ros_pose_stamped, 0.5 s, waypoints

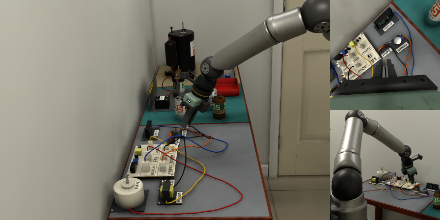R 686 42 83, 43 -5 -90, -52 -83 -21, 13. Camera 590 1291 700, 12 -91 -41, -99 -9 -8
pose: {position: {x: 0.6858, y: 0.0418, z: 0.0832}, orientation: {x: -0.930, y: 0.290, z: -0.220, w: 0.043}}
gripper: {position: 0.0126}

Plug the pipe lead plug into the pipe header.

pose: {position: {x: 0.7205, y: 0.0551, z: 0.0967}, orientation: {x: -0.833, y: 0.521, z: 0.051, w: 0.181}}
gripper: {position: 0.0000}
